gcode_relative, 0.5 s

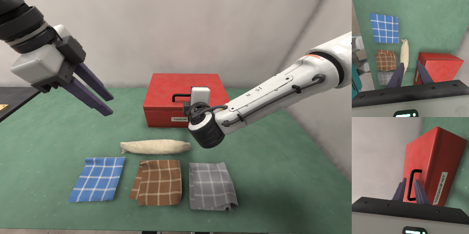R 557 -69 983, 94 -2 -34, -34 1 -94, 28. L 413 191 1061, 21 -20 -96, 96 24 16, 43. Base. Head 0 46. Camera 151 0 1278, 70 0 -72, 0 -100 0

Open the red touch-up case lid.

T1 G91 G1 X18.7 Y-0.9 Z-7.3 A-0.3 B0.2 C0.0 S28.2
